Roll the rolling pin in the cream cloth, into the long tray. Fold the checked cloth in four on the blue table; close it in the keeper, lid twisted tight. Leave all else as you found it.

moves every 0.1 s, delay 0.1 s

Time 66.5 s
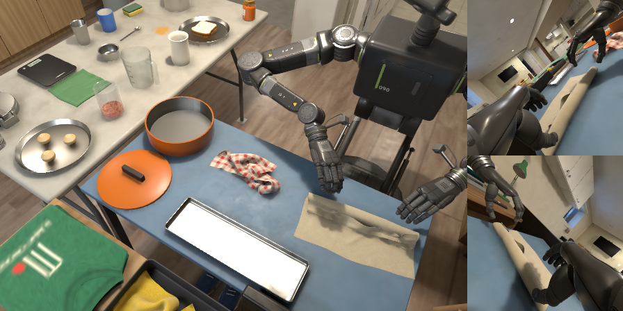C549 R571714405510588453518452414060t515509624i521584625m504584625r487584622l472587609e514683511 L622714381457588477578548540059t515490624i521415625m504416625r487416622l473413609e740673396

hold
Lt505498501i500497500m500499500
R500499501 Lt531482499i501483498m499488502r500495500l500499500
Lt551458486i503464490m499464498r499479499l497492498
Lt547437468i504455480m500451490r497459490l493481492
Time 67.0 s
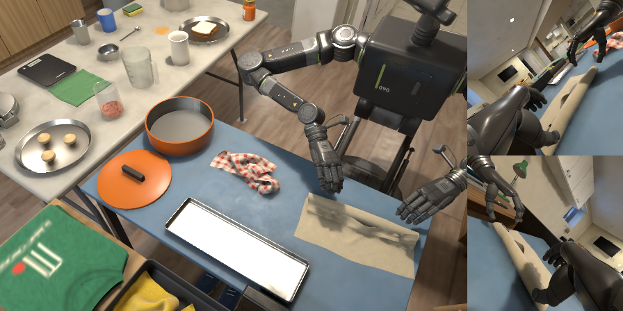C549 R571714405510588453518452414060t515509624i521584625m504584625r487584622l472587609e514683511 L622714380457588478578548541060t526486625i522409625m504412626r487414622l473413609e740673396

Lt516430456i504461475m501454482r496456483l490474485
Lt488445462i502480484m501473484r497466480l492477483
Lt482471480i501491491r498485489l494483484
Lt488490495m500491491r499492492
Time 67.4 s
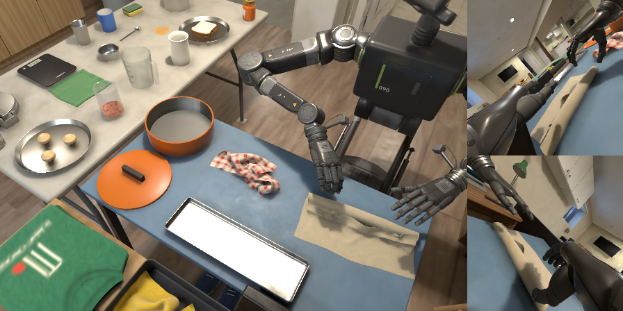C549 R571714405510588453518452414060t515509624i521584625m504584625r487584622l472587609e514683511 L622714380457588478578548541034t569407581i526360600m504356611r483364606l463386595e740673396

Lt495497500m500494494r500495495
Rt504503501i500504500m500501500 Lm500495496r500496496
Rt530519499i501516498m500512502r500505500l500501500 Lt499499499
Rt551543487i503540488m500536499r499515499l498507498
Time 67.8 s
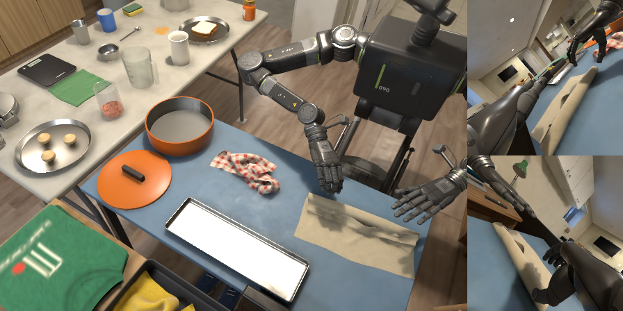C549 R571714405510588453518452414060t516510624i521585625m504584625r487584622l472587609e514683511 L622714380457588478578548541030t556397575i526357597m504347602r483355598l460377585e740673396

Rt548563468i504545480m500549490r497535493l494517492 Lm500500499
Rt517570456i504536478m501546481r496551479l490529482 Lm500499498
Rt490553463i503519484m501531480r496540478l491527480 Lm500500499
Rt483528481i501509491m500516487
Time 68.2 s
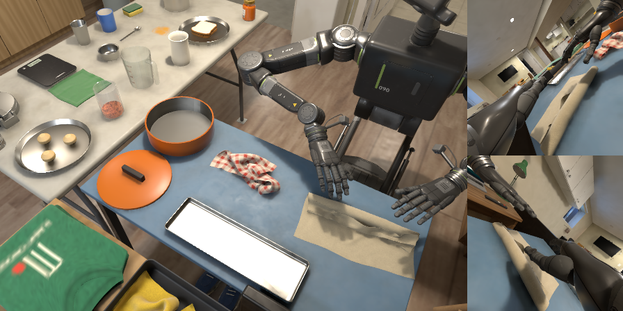C549 R571714405510588453518452414046t576574594i525634607m504636617r485623614l466606601e514683511 L622714380457588478578548541029t556396574i526357597m504346601r483355597l460377585e740673396

Rt489510494i501504495m500508492r499507493 Lm500501501
Rt494504498l499502497
R504506503t496502500i500501499 L499506506
R512520506499499500500 L498520514499500501500
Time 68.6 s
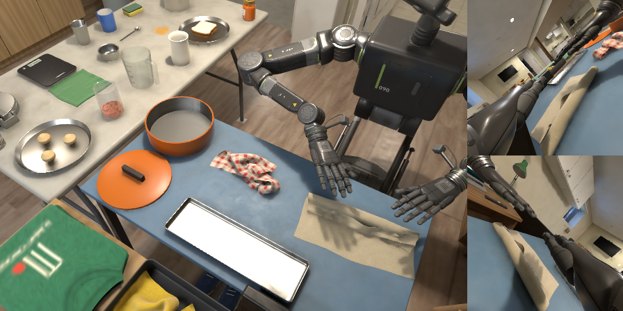C549 R571714405510588453518452414030t558602575i527643597m504653602r482645597l461622587e514683511 L622714380457588478578548541029t556396574i526357597m504347602r483355597l460377585e740673396

R518531509498499500500t499501499 L496531521499499502500e493518497
R520535509497499499500 L496534522499499503500
R518534508497499499500t501500499 L496533521499499502500
R516535508497499500500t500500499 L497535519499499502500
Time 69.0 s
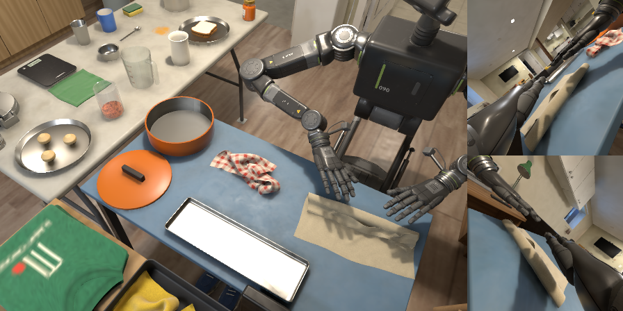C549 R577724407511587451519450415029t555604574i527644597m504653602r482645597l460623585e517693513 L620724387456586476576550541029t556396574i526357597m504347602r483355597l460377585e737679395

R513534507498499500500t499500500 L497534515
R511533505t500500501e513522506 L498534512
R503527496 L496526500
R495514482 L490514484
